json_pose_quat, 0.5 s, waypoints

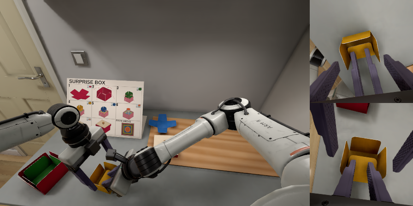R 449 -9 28, 46 45 -76, 70 -71 0, 26. L 454 -5 79, -16 -16 -97, 62 -79 3, 100. Base. Camera 147 -44 549, 72 -41 -56, -50 -87 0
{"right": {"position": [0.449, -0.009, 0.028], "rotation": [0.129, -0.869, -0.355, -0.319], "gripper": 0.026}, "left": {"position": [0.454, -0.005, 0.079], "rotation": [0.051, 0.940, 0.322, -0.104], "gripper": 0.100}, "base": [0.000, 0.000, 0.000]}

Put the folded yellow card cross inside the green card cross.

{"right": {"position": [0.449, -0.009, 0.027]}, "left": {"position": [0.452, -0.007, 0.060], "rotation": [0.046, 0.919, 0.375, -0.116], "gripper": 0.060}}
